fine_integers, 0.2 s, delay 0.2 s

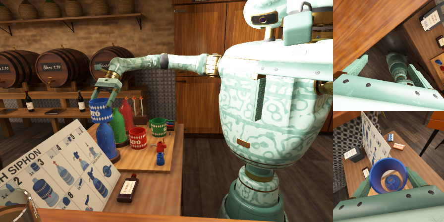R 571 -436 298, 61 36 -70, 51 -86 0, 87. L 464 281 409, 0 0 -100, 0 -100 0, 110. Base. Camera 775 401 531, -52 -79 -33, -83 56 -4
57072,-43552,29841,-26293,-7235,-10984,8747,46445,28146,40922,-31400,6,-65,11000,0,0,0

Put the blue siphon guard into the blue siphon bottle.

57054,-43573,29223,-26341,-7160,-10975,7761,46447,28165,40919,-31402,6,-64,11000,3,2,0
